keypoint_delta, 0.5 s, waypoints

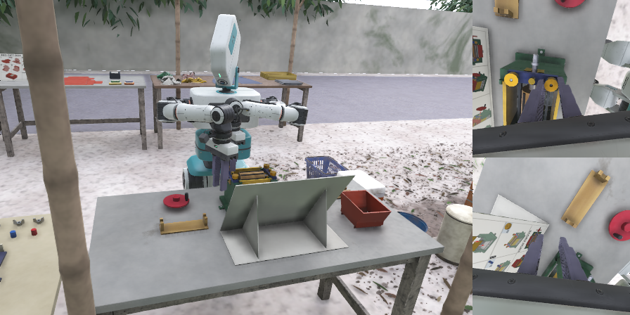R -29 551 1093, 0 100 0, -64 0 77, 32. L 7 576 1315, 0 100 0, -54 0 84, 25. Base. Camera 748, 2 37 93, 100 -5 0

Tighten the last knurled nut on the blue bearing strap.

R500500500497500503503500496 L499498499490500511511500490 B500500500
